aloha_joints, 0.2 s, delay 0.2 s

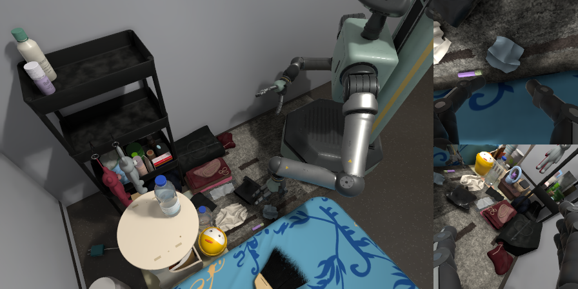R joints -12 28 -17 131 -47 -19 79, 391 17 368, 41 85 -34, 77 -12 63, 126, tips 0 -75 145, 23 74 147, 0 74 147, -23 74 147. L joints -13 61 -17 108 -76 -47 133, 280 454 134, -5 21 -98, -90 -43 -5, 52, tips 0 36 145, 23 -103 129, 0 -34 147, -23 -103 129. Torso joints 183. Camera 398 1082 1352, 16 -58 -80, -97 -24 -2
[-0.220, 1.068, -0.292, 1.881, -1.334, -0.818, 2.320, 0.41, 0.000, 0.036, 0.145, 0.023, -0.103, 0.129, 0.000, -0.034, 0.147, -0.023, -0.103, 0.129, -0.218, 0.486, -0.293, 2.285, -0.813, -0.327, 1.374, 1.00, 0.000, -0.075, 0.145, 0.023, 0.074, 0.147, 0.000, 0.074, 0.147, -0.023, 0.074, 0.147, 0.183]

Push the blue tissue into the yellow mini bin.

[-0.211, 1.038, -0.369, 1.758, -1.153, -0.832, 2.152, 0.38, 0.000, 0.034, 0.145, 0.023, -0.102, 0.130, 0.000, -0.030, 0.146, -0.023, -0.102, 0.130, -0.216, 0.486, -0.294, 2.286, -0.814, -0.329, 1.376, 1.00, 0.000, -0.075, 0.145, 0.023, 0.074, 0.147, 0.000, 0.074, 0.147, -0.023, 0.074, 0.147, 0.183]
